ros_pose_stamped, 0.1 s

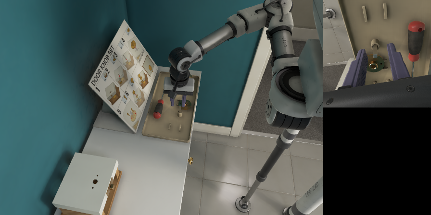R 575 -160 115, 1 0 -100, 100 9 1, 32. Base. Camera 492 546 926, 13 -63 -76, -98 -19 -1
pose: {position: {x: 0.5750, y: -0.1605, z: 0.1150}, orientation: {x: 0.675, y: 0.738, z: 0.002, w: 0.001}}
gripper: {position: 0.0321}
base: {forward: 0.0000, left: 0.0000, turn_left: 0.000}

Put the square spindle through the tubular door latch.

pose: {position: {x: 0.5677, y: -0.1796, z: 0.1137}, orientation: {x: 0.701, y: 0.714, z: 0.003, w: 0.001}}
base: {forward: -0.0001, left: -0.0001, turn_left: 0.000}
